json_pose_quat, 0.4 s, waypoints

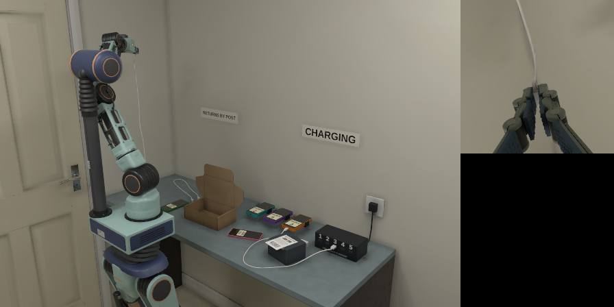R 432 557 826, 80 55 -21, -57 82 -1, 7. Base. Camera -848 -1296 938, 70 65 -29, 68 -73 -1
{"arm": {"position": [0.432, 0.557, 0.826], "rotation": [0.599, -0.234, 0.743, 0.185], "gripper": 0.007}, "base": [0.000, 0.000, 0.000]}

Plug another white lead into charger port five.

{"arm": {"position": [0.431, 0.556, 0.826], "gripper": 0.000}, "base": [-0.007, -0.030, 0.000]}
